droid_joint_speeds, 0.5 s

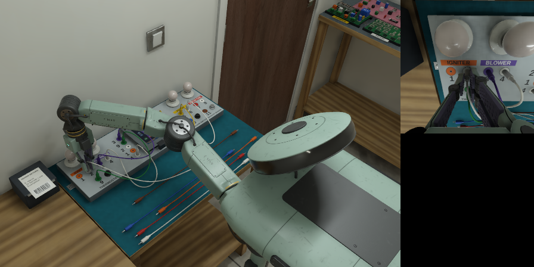R joints 10 106 -90 54 -70 106 46, 808 200 922, -16 0 -99, 0 -100 0, 11. Torso joints 583. Base. Camera -166 676 2112, 48 -52 -70, -70 -71 5

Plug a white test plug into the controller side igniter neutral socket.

[-0.02, 0.01, 0.00, -0.04, 0.00, 0.02, -0.02, 0.78, 0.000, 0.000, 0.000, 0.000]
